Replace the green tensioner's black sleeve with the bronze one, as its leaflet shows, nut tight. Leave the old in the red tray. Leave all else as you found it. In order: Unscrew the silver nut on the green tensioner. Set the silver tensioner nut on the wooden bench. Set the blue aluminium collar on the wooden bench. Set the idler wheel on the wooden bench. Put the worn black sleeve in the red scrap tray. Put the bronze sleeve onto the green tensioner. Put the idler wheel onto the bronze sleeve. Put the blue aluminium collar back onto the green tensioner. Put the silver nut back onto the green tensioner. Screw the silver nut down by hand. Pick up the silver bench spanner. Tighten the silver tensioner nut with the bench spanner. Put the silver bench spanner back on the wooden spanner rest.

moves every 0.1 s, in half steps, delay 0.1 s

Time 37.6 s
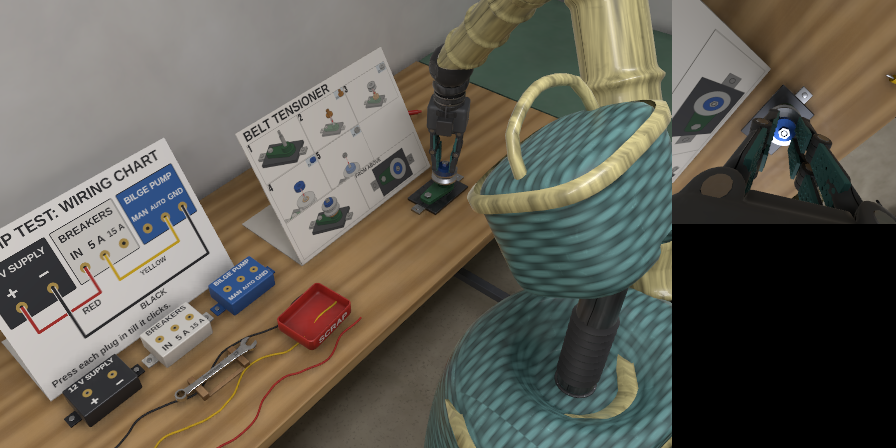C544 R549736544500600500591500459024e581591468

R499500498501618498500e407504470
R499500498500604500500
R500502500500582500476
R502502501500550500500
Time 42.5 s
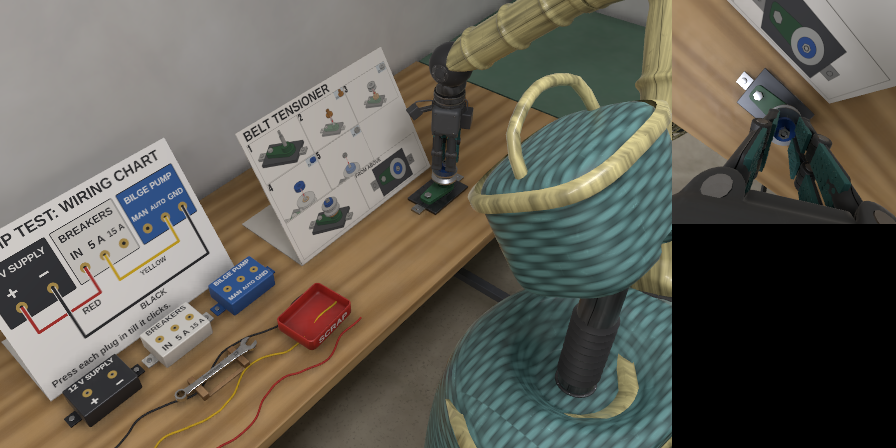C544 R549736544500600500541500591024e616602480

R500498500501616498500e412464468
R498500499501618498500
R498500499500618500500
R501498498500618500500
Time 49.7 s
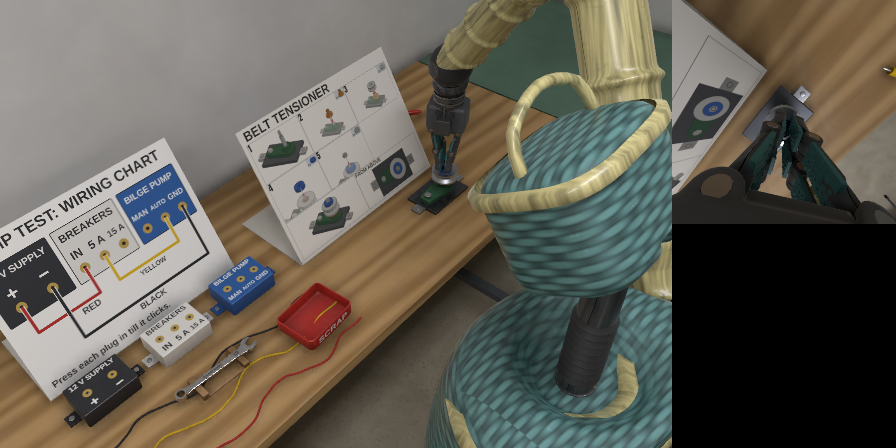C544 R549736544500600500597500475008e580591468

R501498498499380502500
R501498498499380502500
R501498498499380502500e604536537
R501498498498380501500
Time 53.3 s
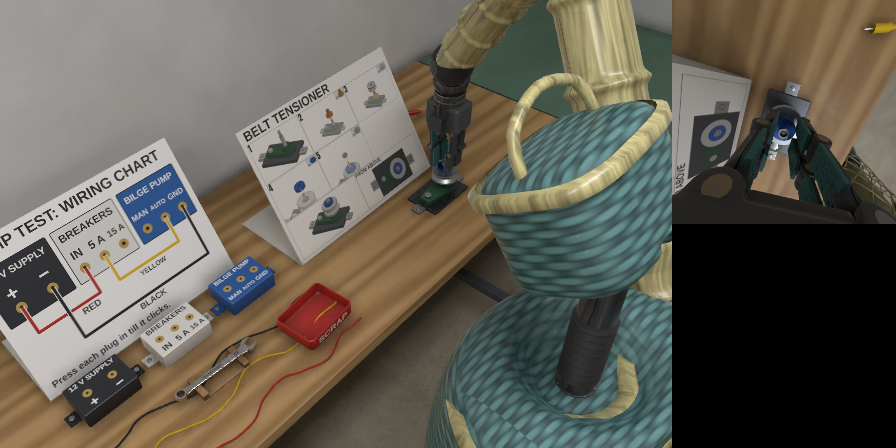C544 R549736544500600500565500424024e573591465

R498498499501582498476
R501498498500552500500
R501500498500522500500
hold
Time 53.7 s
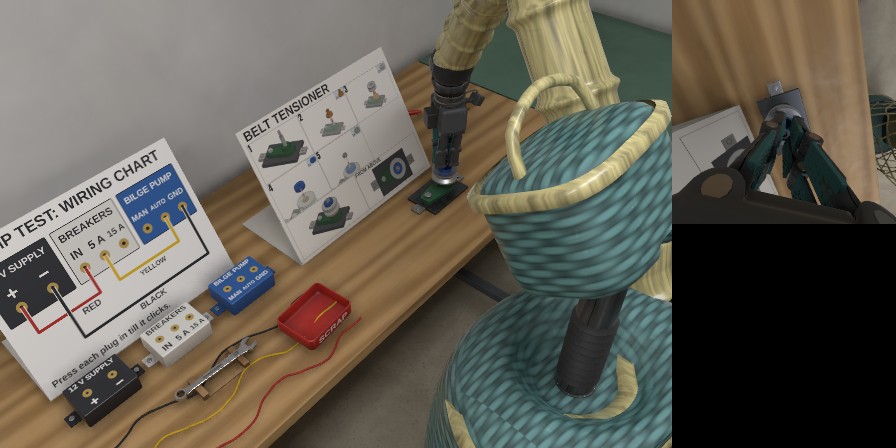C544 R549736544500600500518500402008e558592460

hold
R501500498500464500500
R501500498500416500500e572490523
R501500498500386500500
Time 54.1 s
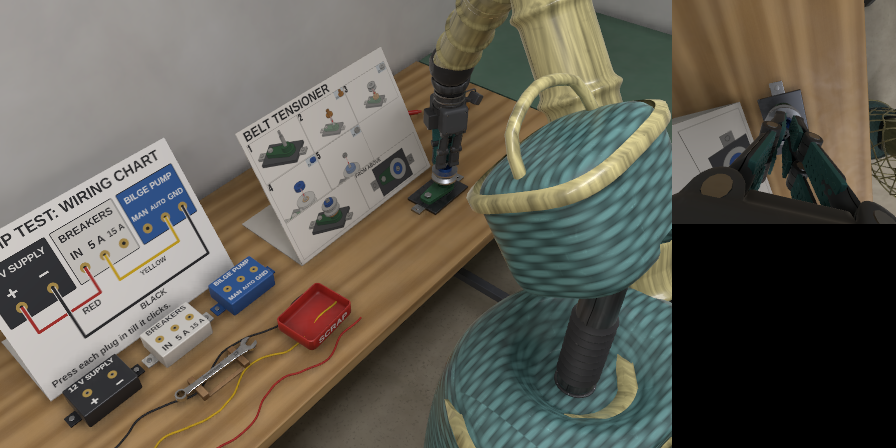C544 R549736544500600500535500406008e559592461

R502500499500378500500
R501500498498376501500
R501500498498376501500e610510537
R501500498499376502500
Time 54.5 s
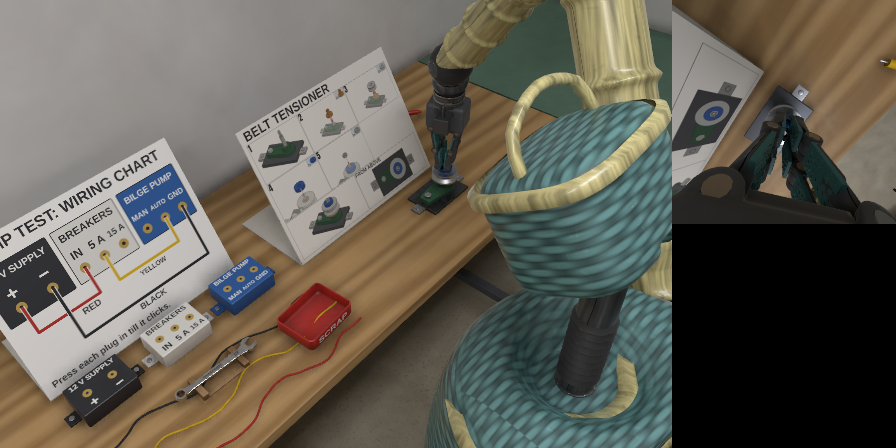C544 R549736544501600500595499468008e579591467

R501500498499378502500
R501500498500378500500e607528540
R501500498498378501500
R501500498498378501500
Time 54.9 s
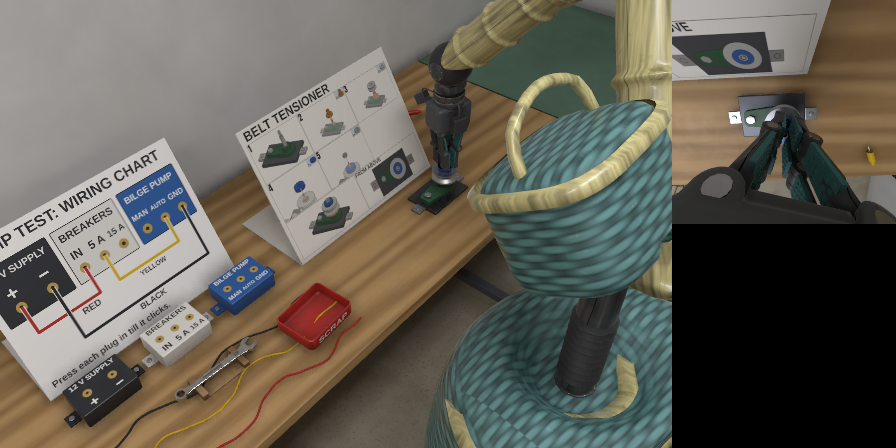C544 R549736544501600501584499554008e600595474

R501500498499376502500
R501500498499378502500
R501500498500378500500e587560536
R501500498500378500500
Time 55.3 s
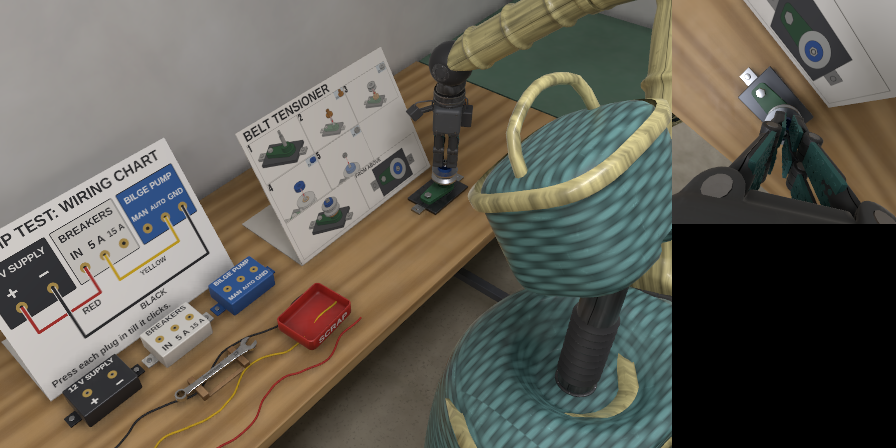C544 R549736544500600500510500599008e620604482

R501500498498378501500
R501500498498380501500
R501500498499382502500e561562526
R501500498500392500500
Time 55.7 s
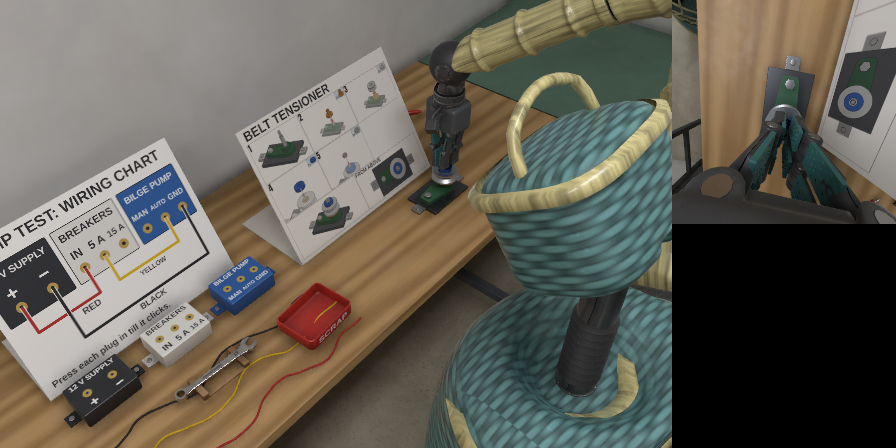C544 R549736544500600500429500571008e635616488

R501500498500412500500e538548520
R500500500500442500500
R501500498500472500500
hold
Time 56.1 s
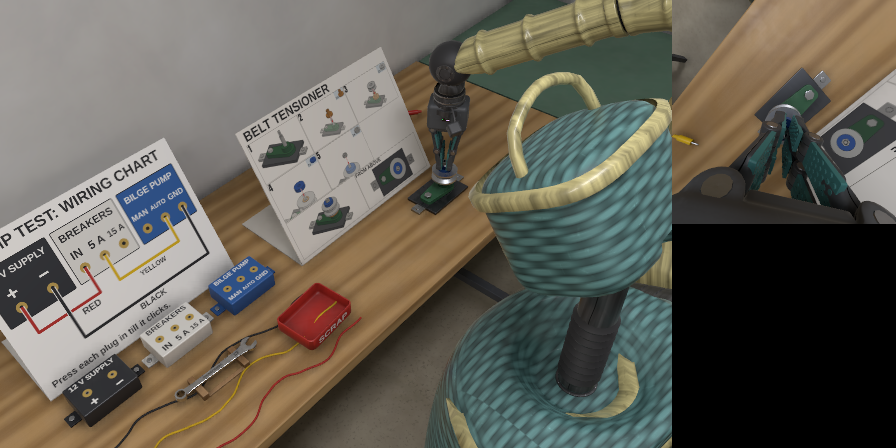C544 R549736544500600500403500523008e643625491

hold
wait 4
R500500500500502500516
R500500500500504500500
hold
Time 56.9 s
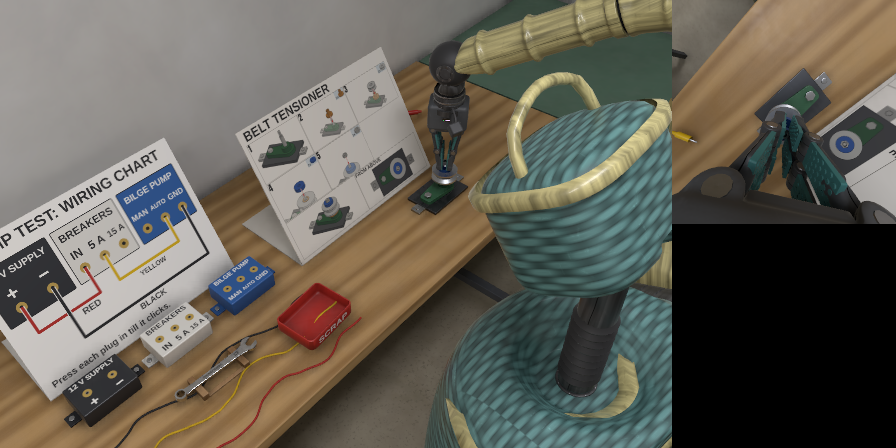C544 R549736544500600501403500522009e643625492

R500500500500508500500
R498498499500546500500
R499498498500588500500
R499498498500610500500e458452481
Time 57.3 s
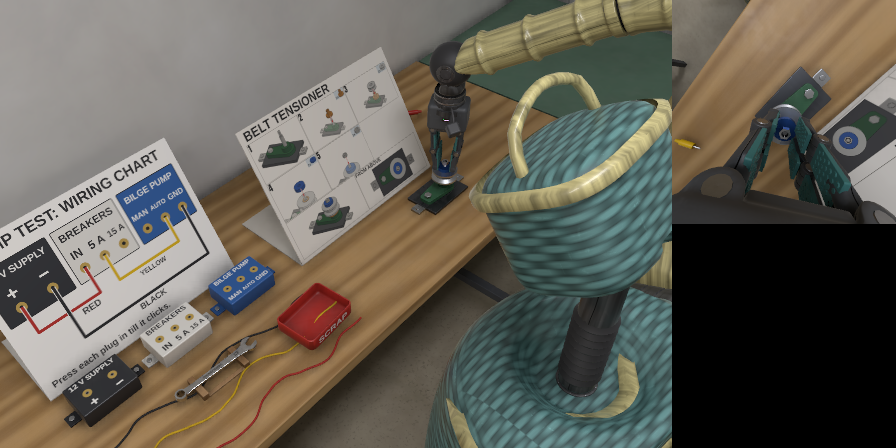C544 R549736545500600500407500537024e642623491

R499498498500616500500
R500498500500618500500
R500498500500618500500e435444473
R499498498500618500500
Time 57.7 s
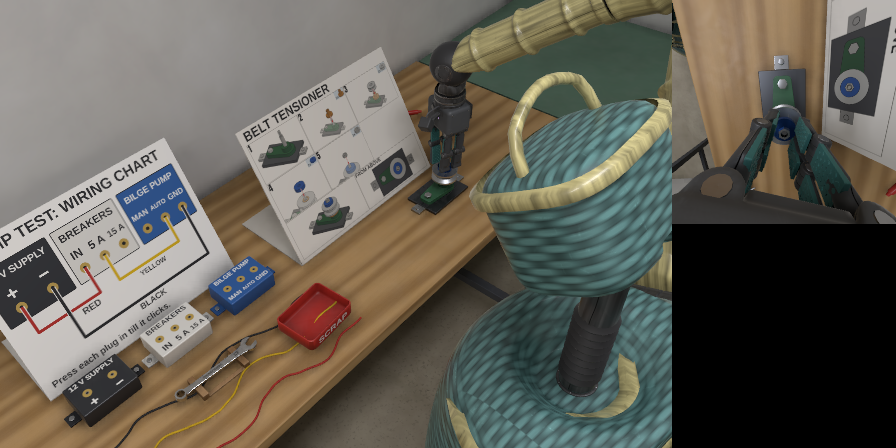C544 R549736545500600500466500594024e631612486

R499498498500618500500e426450470
R500498500501618498500
R500500500501618498500
R498500499500616500500e413462468
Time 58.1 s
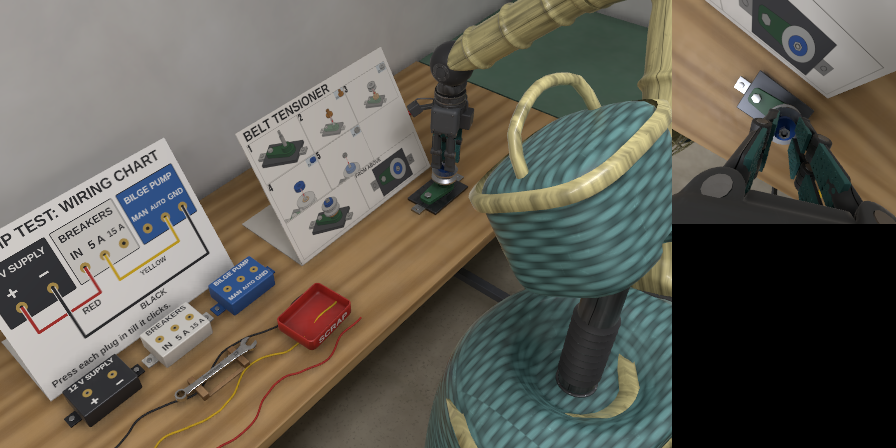C544 R549736544500600500551500586024e615601479

R501498498500616500500
R502498501500618500500
R498498499501616498500e407478468
R498500499501616498500
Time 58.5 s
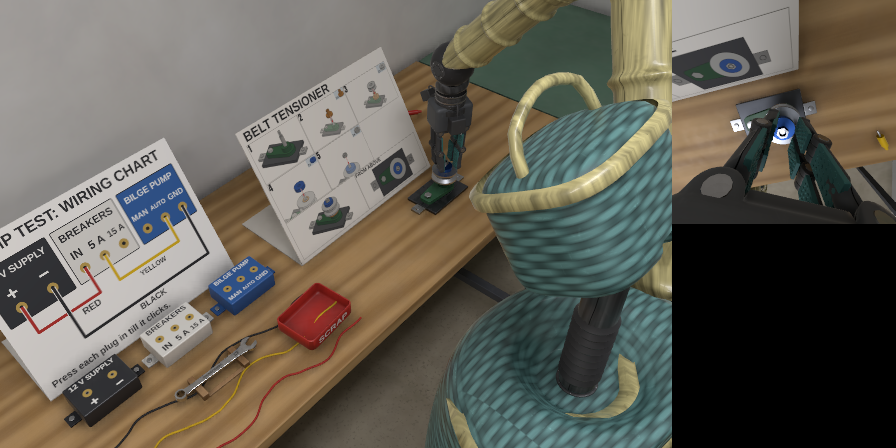C544 R549736545500600500599500516024e595593472

R501500498500618500500
R501500498500618500500
R498498499500614500500
R498500499500596500500
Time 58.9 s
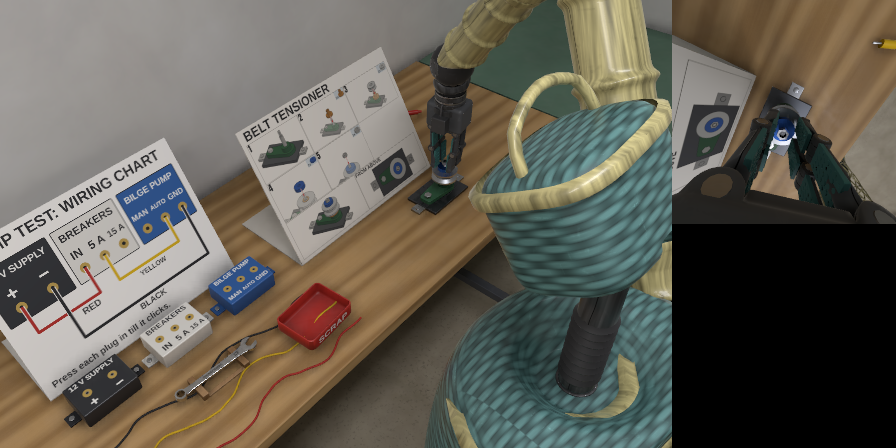C544 R549736544500600500575500434024e575590465

R500500500500576500476e442506483
R501500498500546500500
R501500498500518500500
hold
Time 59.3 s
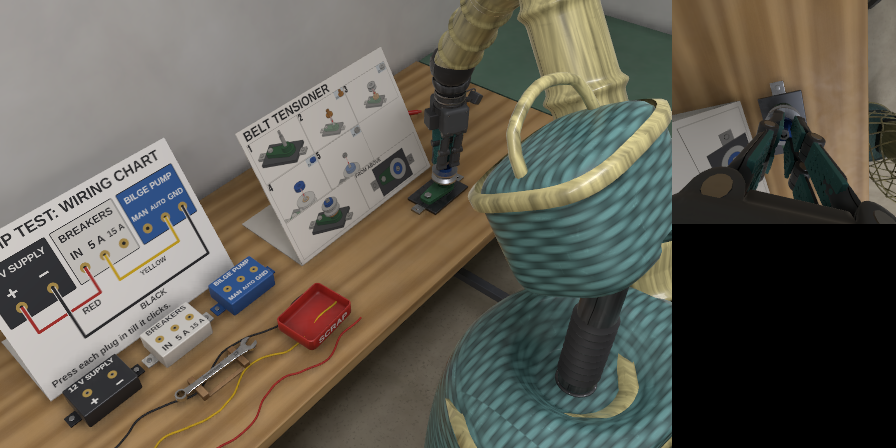C544 R549736544500600500528500404009e562591461

R501498498501494498500
R501498498501454498500
R501498498500408500500
R502498499498386501500
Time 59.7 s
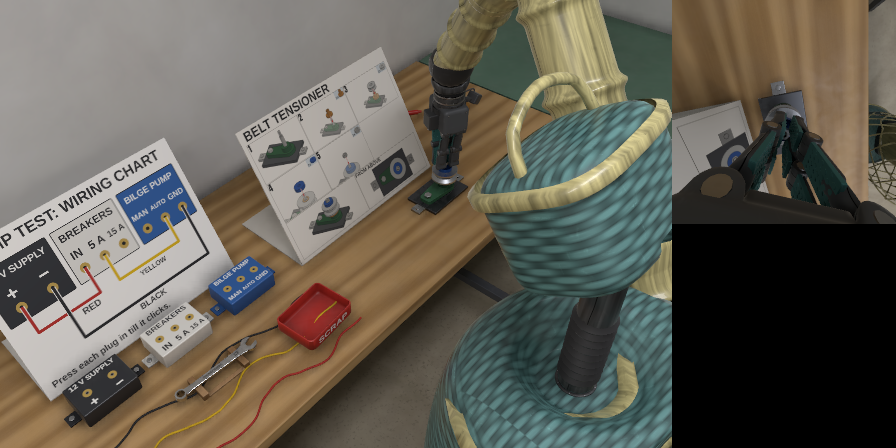C544 R549736544501600501538500408008e563591462

R502498499498380501500e606500535
R501498498500378500500
R501498498499380502500
R501498498498382501500e606520535
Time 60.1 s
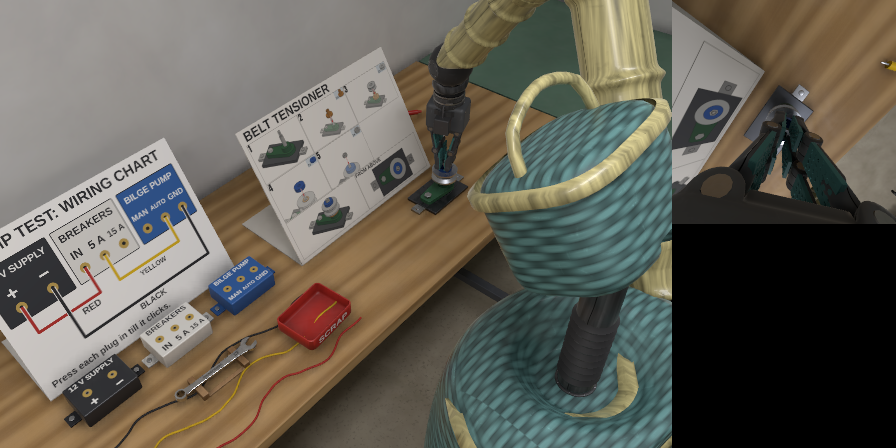C544 R549736544501600501595500469008e583591468

R501498498498380499500
R501498498499380502500
R501498498499380502500e606540537
R501498498498380501500
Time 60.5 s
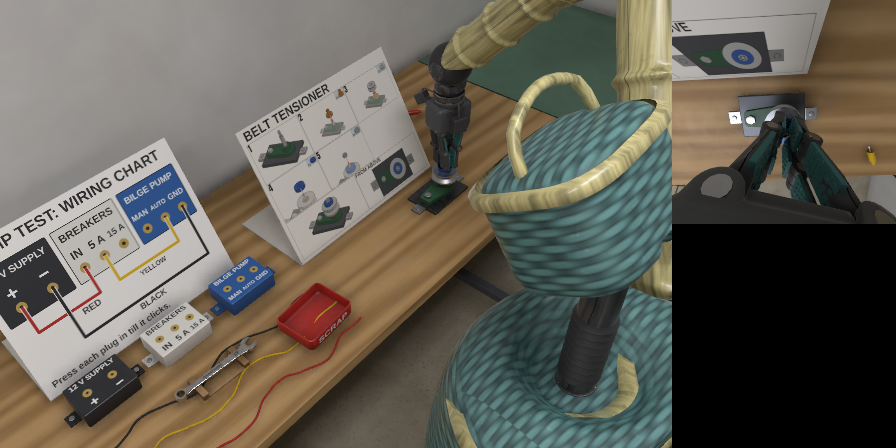C544 R549736544501600500584499554008e603596475

R501498498498382501500
R501498498499380502500e590554535
R501498498500380500500
R501498498499382502500e578562533
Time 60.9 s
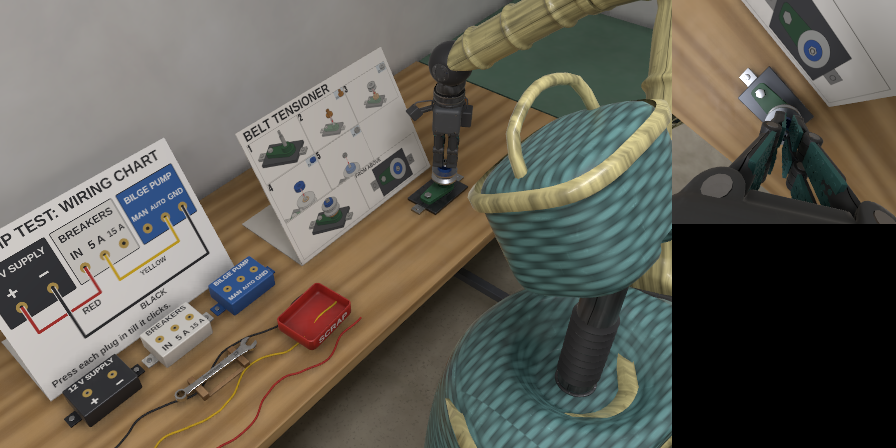C544 R549736544500600500511500599008e623606483

R501498498499382502500
R500498500499384502500e563562527
R500498500500386500500
R500498500500402500500e542550519
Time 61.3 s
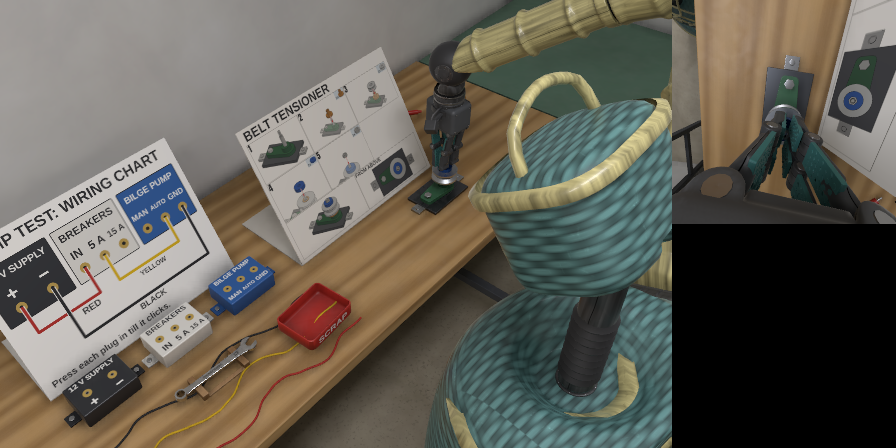C544 R549736544500600500431500572008e637618489

R501500498500422500500
R501498498500454500500
R500496500
R500494500
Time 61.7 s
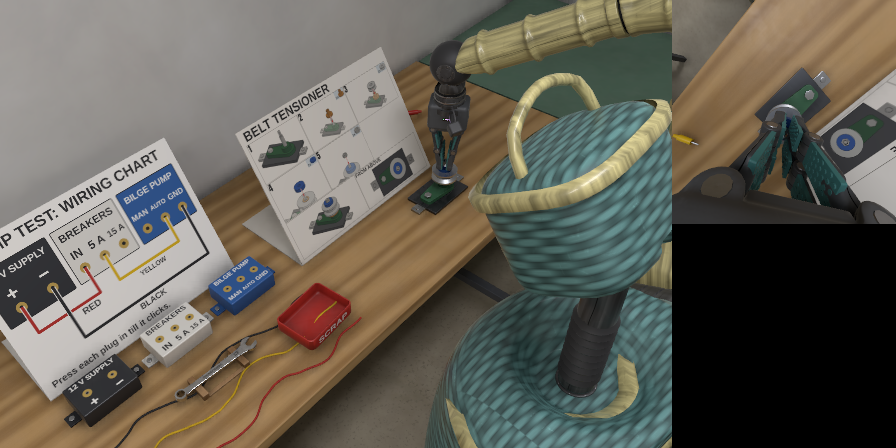C544 R549736544500600500403500523008e644626492

hold
R499498498
hold
hold
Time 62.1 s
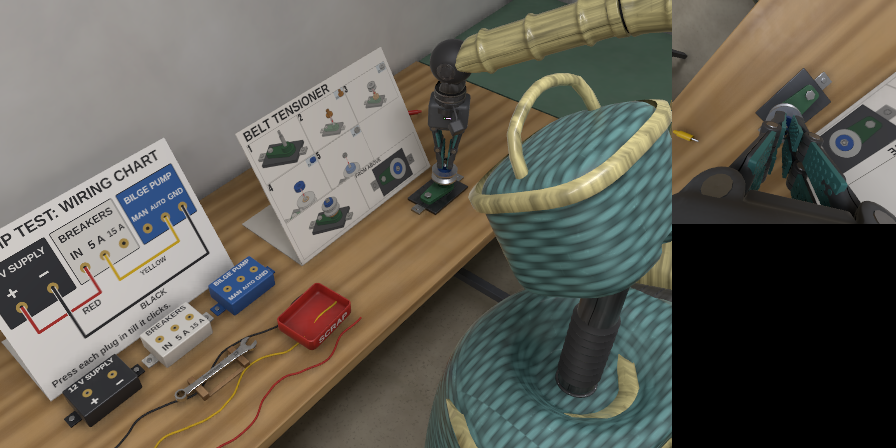C544 R549735545500600501402500522008e644626491

hold
hold
R499500498
hold
R499498498
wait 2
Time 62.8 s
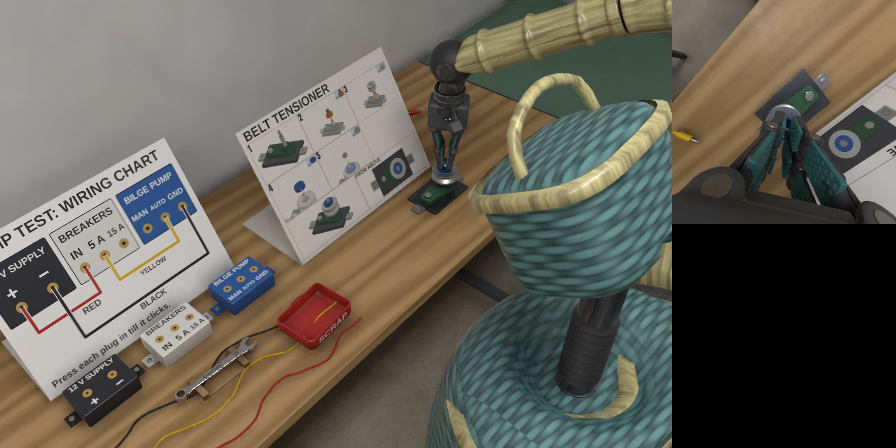C544 R549735544500600500403500522008e644625491

R504486501
R511474505500502500500
R531478513500522500500
R551490524500544500500e532500484
R568500539498562499500
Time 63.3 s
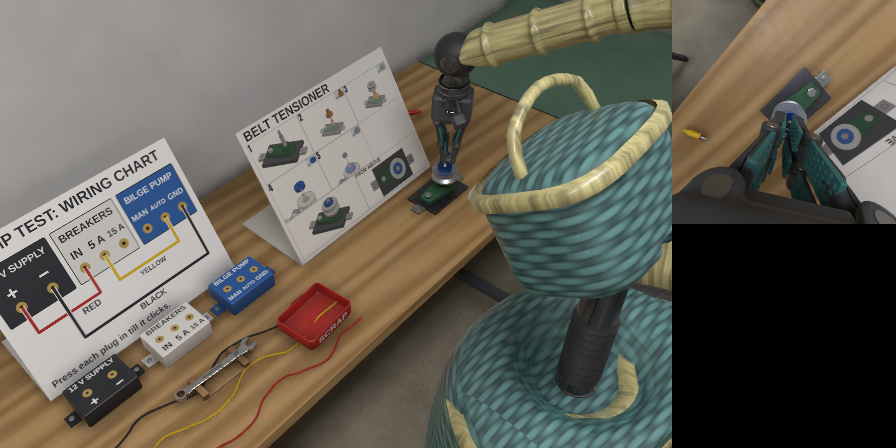C544 R552731546500600501404500529008e647624489

R576508554498572499500
R557522567501568498500
R532540570502556499500e475510522
R511564547501534498500e472522531
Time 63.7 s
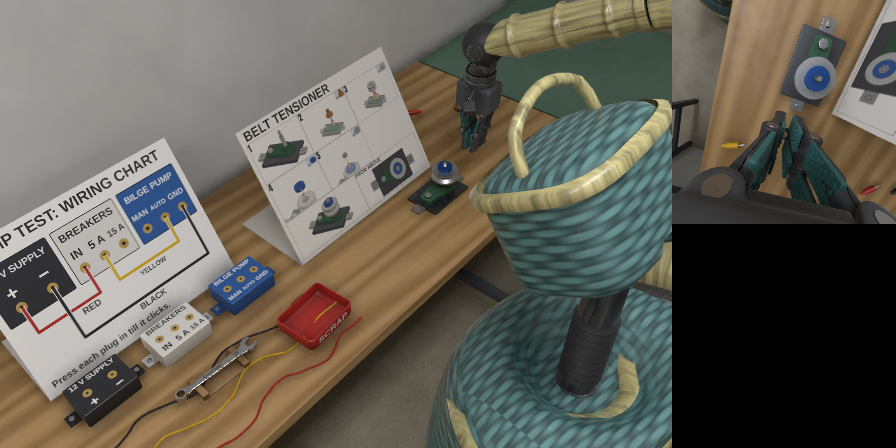C544 R567733557499600499429500570008e651625488

R505580520e479528529
R501576502e482524524
R499558498e489520517
R497538497502500501500e492514512
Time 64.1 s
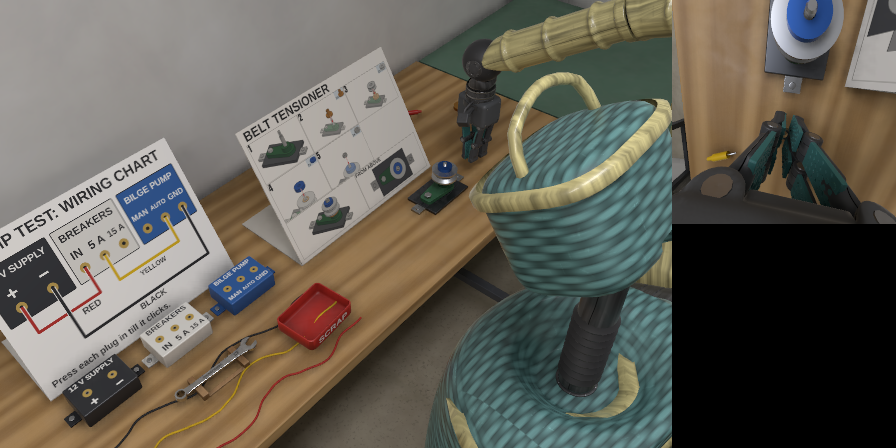C544 R569748563500600499440501580008e646630494

R499524498502500501520
R499512498
hold
hold
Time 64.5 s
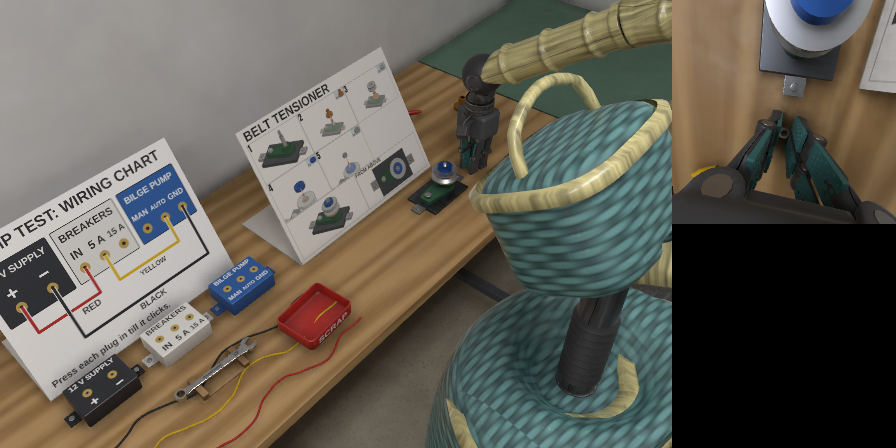C544 R569755563500600500440500580026e644632496

hold
hold
R500482500
R500462500
R498440499
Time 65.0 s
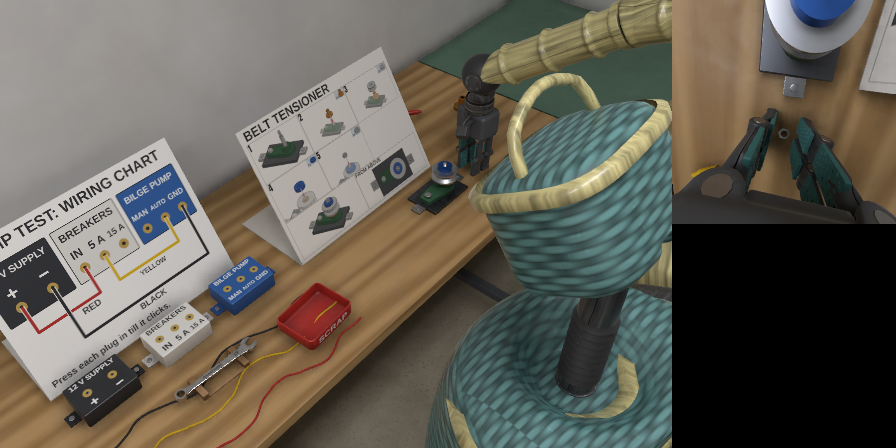C544 R568754563500600500440500580028e645632495

R499426498500502500522e515476477
R498420493500508500500e514472475
R496426484500520500500e507464471
R490448464500546500500e489450467
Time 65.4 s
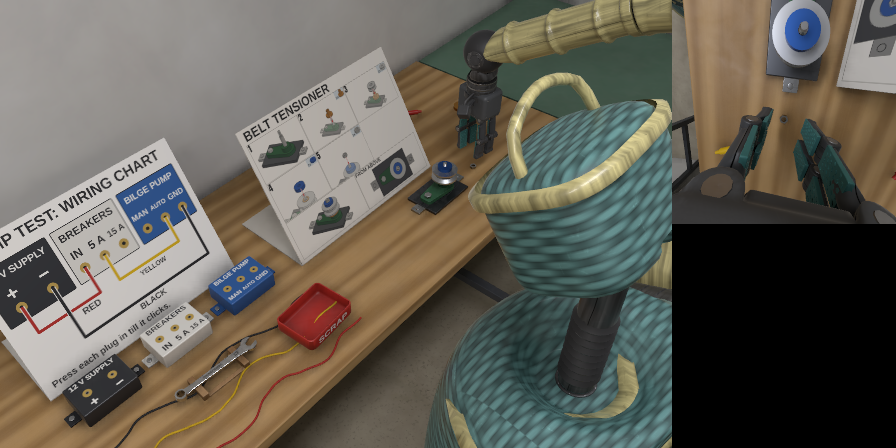C544 R568739563500600500442500582050e648626490

R482472447499574498500e470438466
R475490445499588498500
R464498452500590500500
R456502464500590500500
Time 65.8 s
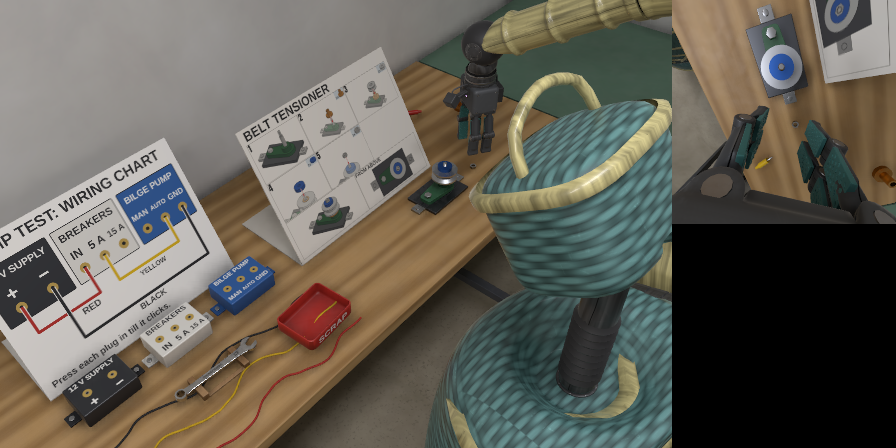C544 R565732553500600500486500599050e642614483

R452502471498588499500e413450483
R449502476498586499500e410458486
R450502477500580500500e411460484
R461500482500560500500
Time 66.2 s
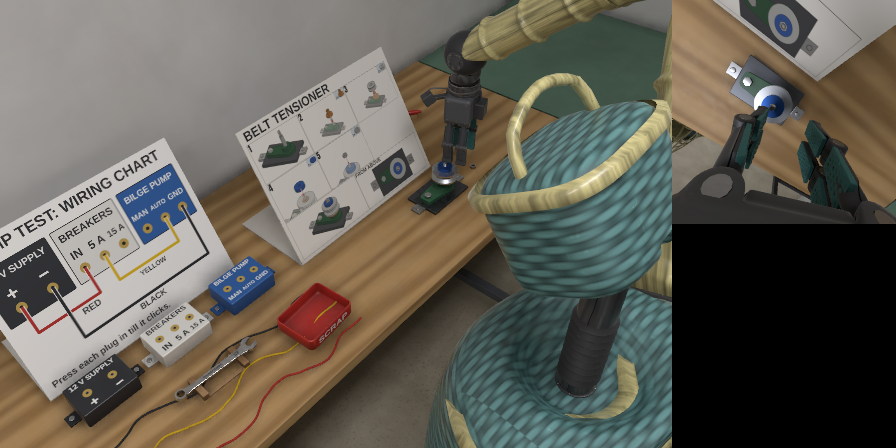C544 R555732547500600500550500587050e623602479

R474500488500540500500
R489502495500520500500
hold
hold
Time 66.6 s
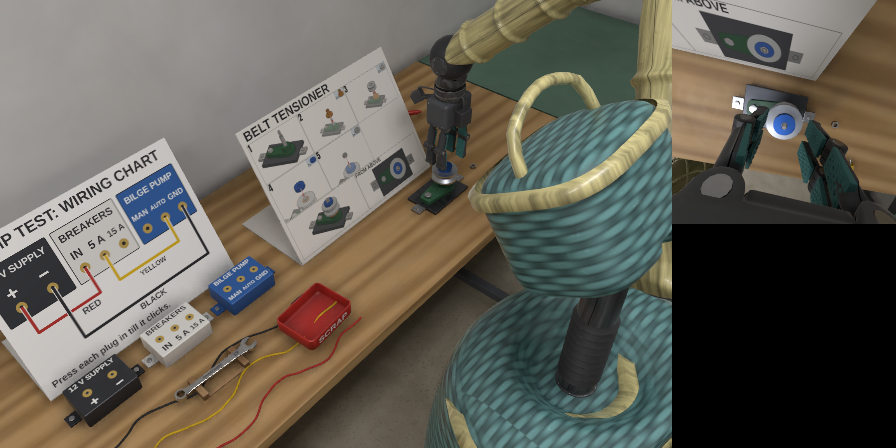C544 R549733544501600500575499566050e611597477

hold
R498512499
R499526502
R500530500499500502500
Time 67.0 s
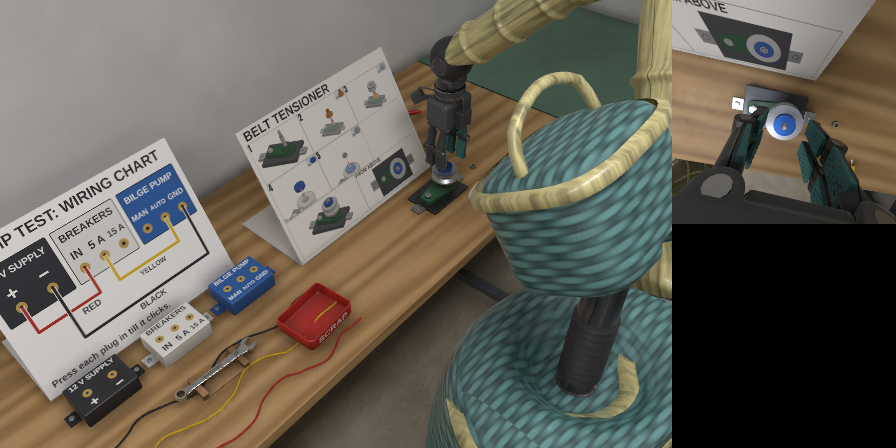C544 R549734544500600500575500566050e611598477

R500524500
R501512498
hold
hold
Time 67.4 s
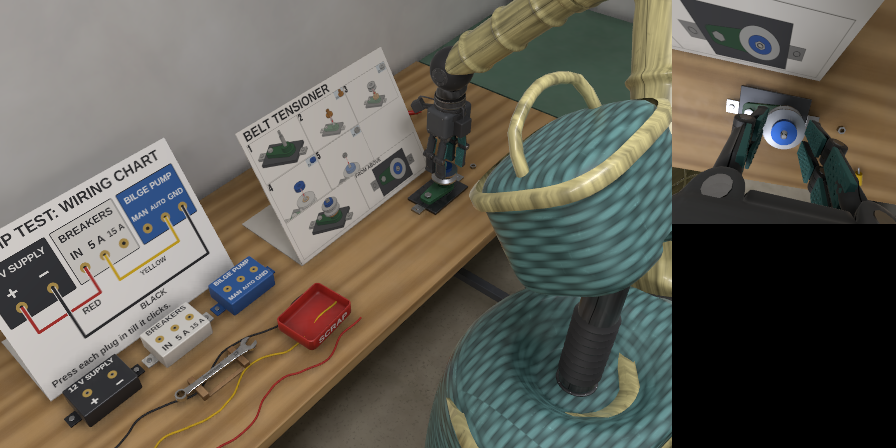C544 R549739544500600500575501566050e610600480

R500498500500500500460
R500500500500500500460
R498500499500500500460
R498498499500500500471
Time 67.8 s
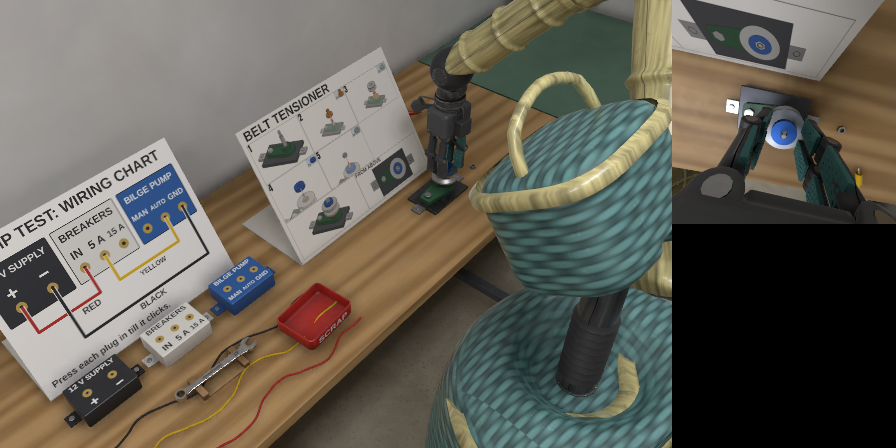C544 R549739544500600500575501566029e610600480

hold
hold
R501500498
hold
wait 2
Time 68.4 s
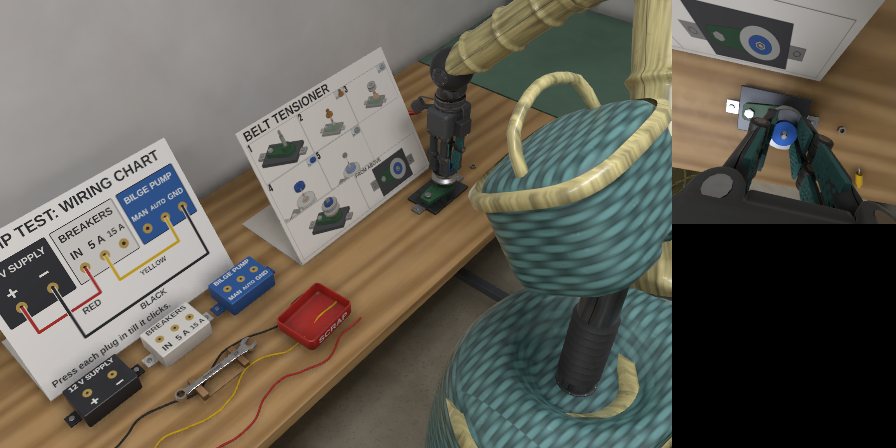C544 R549739544500600500575501566027e610600480

hold
R498484499
R498468499
R501456498
R502458492
R507472477e518484476
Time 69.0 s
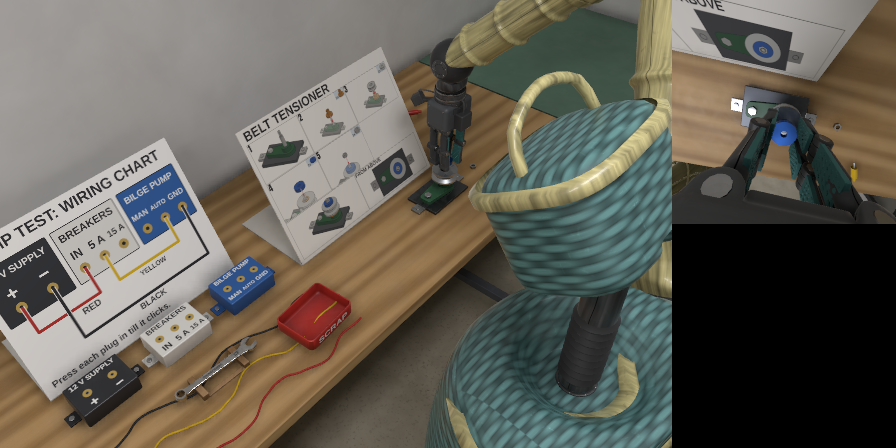C544 R549733544499600500575501566027e612598477

R512488458e517482472
R521504435e516476467
R526518420e512474466
R525538424e502484478
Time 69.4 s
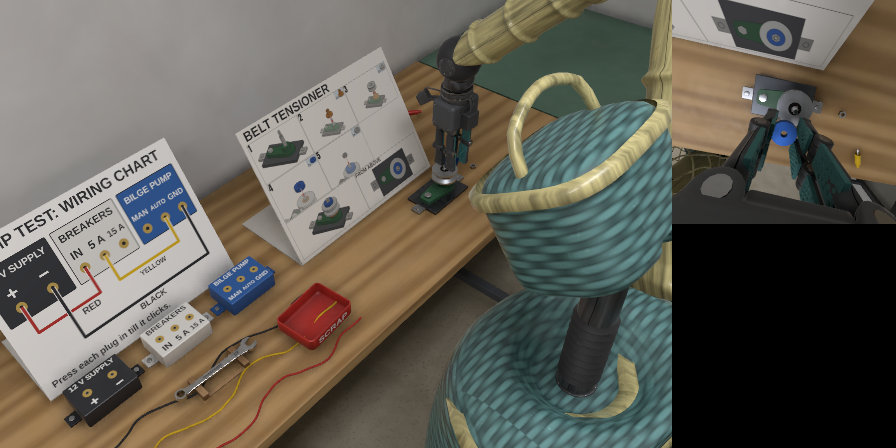C544 R552730536499600500575501566027e615593471

R518556439e488498497
R510572465e475512520
R504576487e466522538
R501566496e466524538
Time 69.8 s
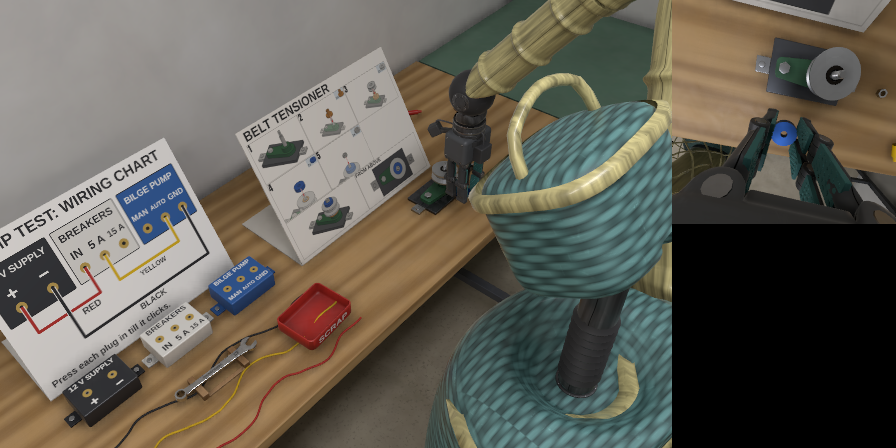C544 R556742523499600500575500566027e613592470

R501550498e473520529
R499532498e482514520
R498520499502500501519e488510511
R500510500e494506507
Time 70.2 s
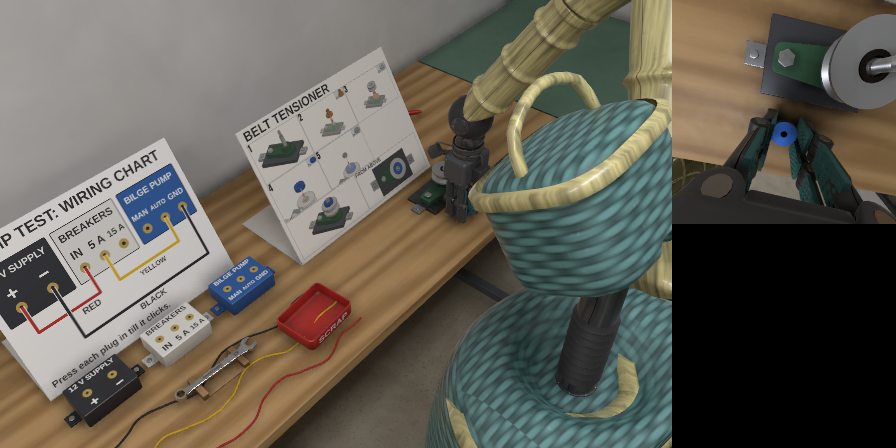C544 R556753523500600499575501566027e607597476

Re498502501
hold
hold
hold
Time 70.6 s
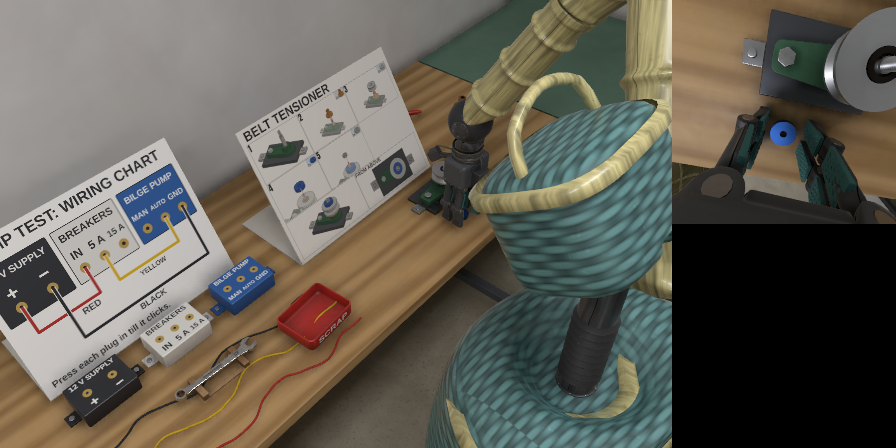C544 R556755523500600500575500566046e606597477

R500486500
R500468500
R499446498
R498432499
R496426507e539478466
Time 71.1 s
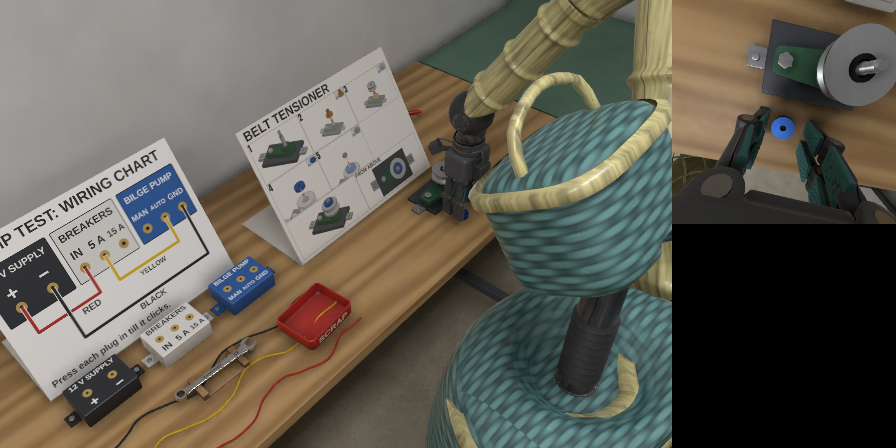C544 R556748523499600500575500566046e609594473

R492430521500500500530e535488475
R484448547e517502499
R477468570e499518525
R473488578e487526538
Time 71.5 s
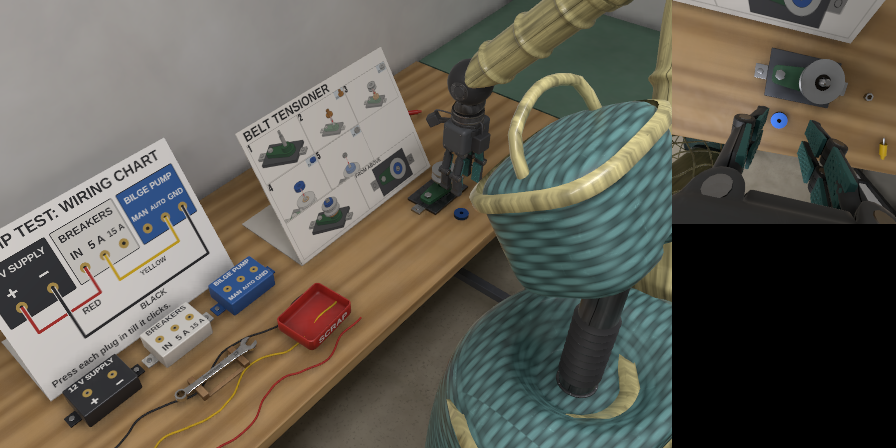C544 R554734528499600501575500566060e616591468

R475500570e482530539
R483502551e485524531
R488500532
R494498513
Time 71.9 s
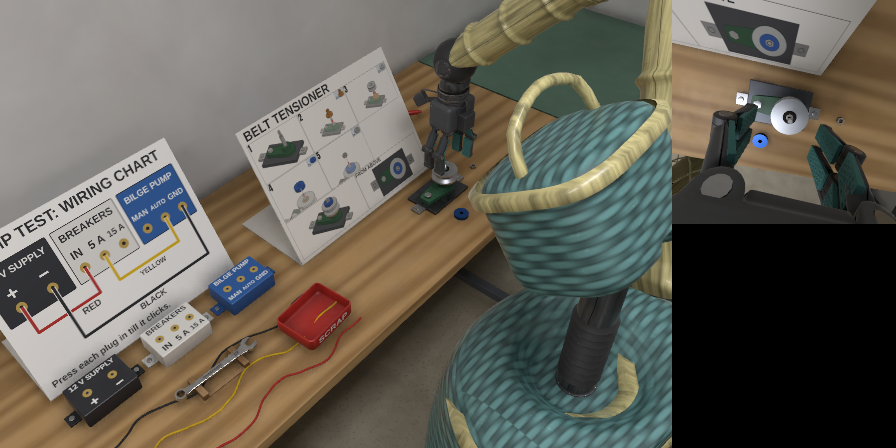C544 R550733542500600500575501566076e613597476

R499500504
hold
hold
R501516498
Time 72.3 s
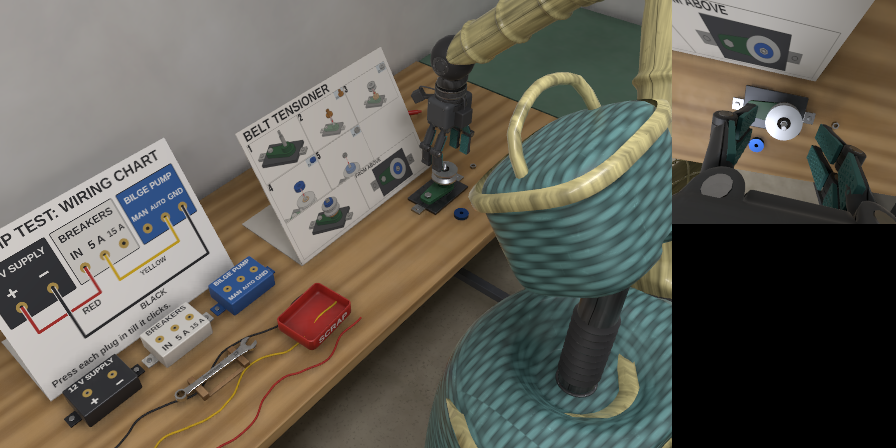C544 R549733544499600500575500566076e612598477

R500532500501500498500
R500546500
R498548499
R498538499
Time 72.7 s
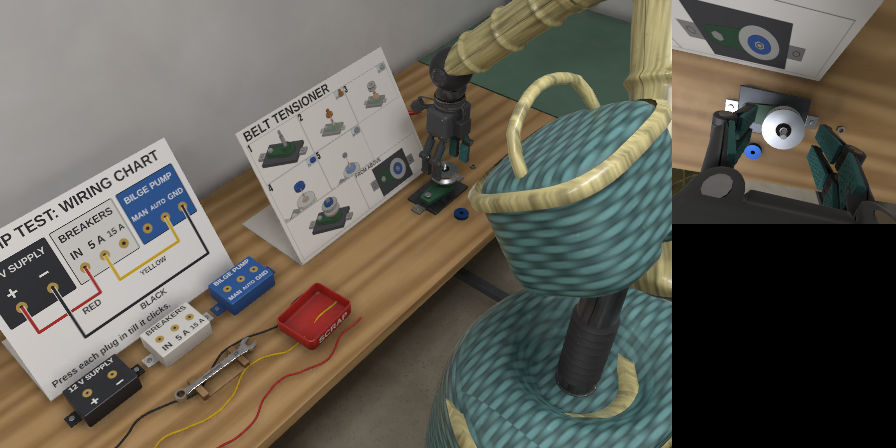C544 R549740544500600500575500566076e609600479

R500526500
hold
hold
hold
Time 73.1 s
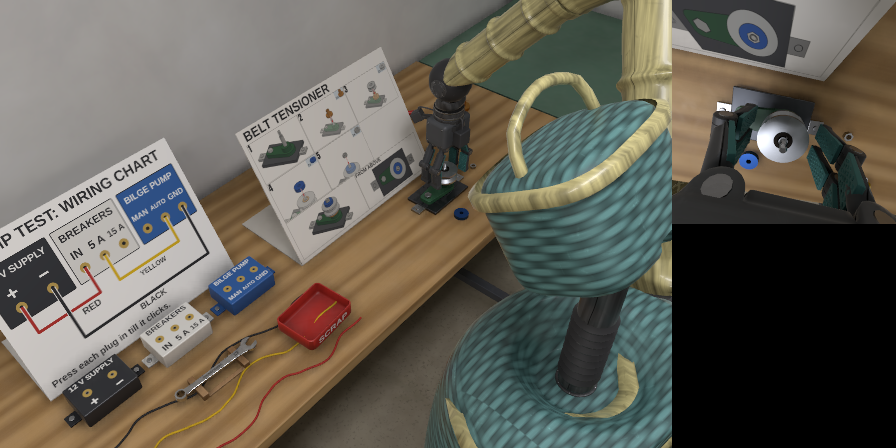C544 R549745545500600500575500566076e607602482

R499500498500500500460
R498500499500500500460
R500500500500500500460
R500498500500500500460
